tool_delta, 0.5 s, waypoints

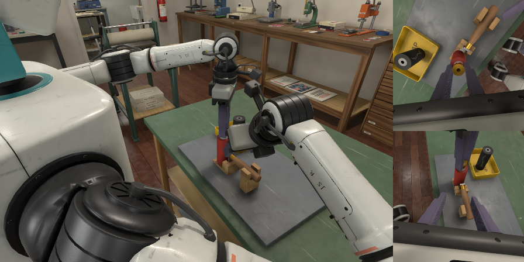R 99 377 485, -14 75 64, 98 0 21, 60. L 71 400 618, 0 100 0, -30 0 -95, 28. Base. Camera 550, -2 54 84, 100 4 0

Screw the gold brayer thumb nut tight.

R500500500 L500500500499500633472 B500500500
